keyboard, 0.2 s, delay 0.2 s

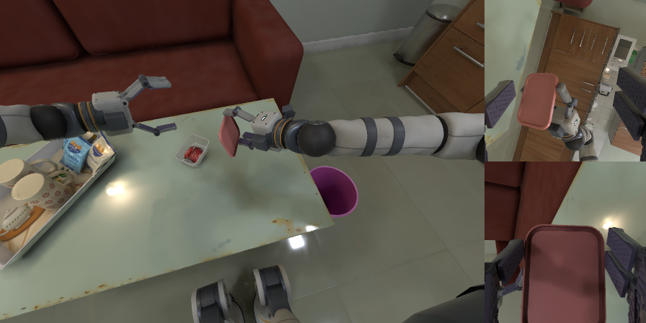R -15 398 339, -68 49 55, 45 87 -22, 86. L -182 333 349, 85 25 46, 9 -94 34, 103. Camera 562, 0 87 49, 100 0 0

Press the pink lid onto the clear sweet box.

R> a14 r10 w11 k4 e1 j7 x8 L> d15 f1
